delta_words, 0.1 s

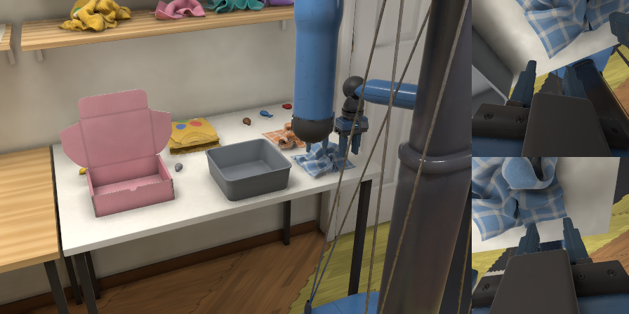R 355 742 1379, 0 100 0, 93 0 37, 36. L 237 697 1324, 0 100 -1, 96 0 -27, 40. Base. Camera 1584, -1 48 88, 100 3 0

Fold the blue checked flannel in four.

R down 8 tipaway 0 L right 1 down 7 cw 10 B500500500
